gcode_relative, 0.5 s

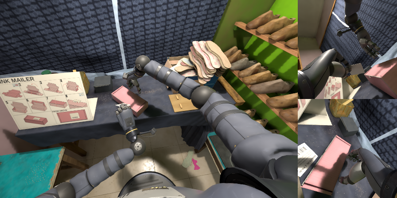R 643 -13 869, -15 -9 -98, 79 58 -17, 71, tips 15 4 125, 21 90 125, 4 91 125, -12 91 122, -27 90 109. L 502 62 882, 87 35 -35, -37 0 -93, 0, tips 16 -42 124, 17 -53 126, 6 -44 66, -10 -41 59, -22 -41 53. Base. Head -10 50. Camera 126 -14 1377, 63 -11 -77, -17 -98 0

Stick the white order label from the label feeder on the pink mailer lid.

T1 G91 G1 X22.8 Y-9.9 Z5.9 A-3.9 B-0.3 C27.3 S72.4
T2 G91 G1 X63.3 Y-36.3 Z-6.6 A0.2 B-2.8 C5.3 S0.2
